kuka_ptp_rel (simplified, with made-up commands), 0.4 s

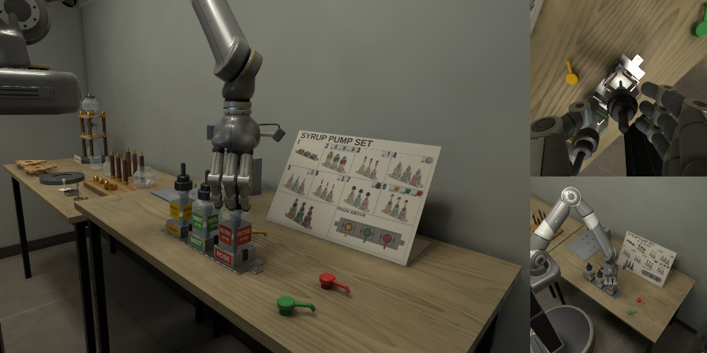R joints -15 54 -51 123 58 48 33, 444 -210 156, 0 0 -100, -65 -76 0, 60, tips 0 -42 176, 30 41 178, 0 42 178, -30 39 178. Torso joints 924. Base. Camera 88 -882 381, 52 82 -23, 85 -53 3

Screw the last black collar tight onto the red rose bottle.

PTP_REL {A1 7.41, A2 -6.01, A3 9.12, A4 0.51, A5 -5.84, A6 -9.02, A7 -37.02}
GRIP(58.9)
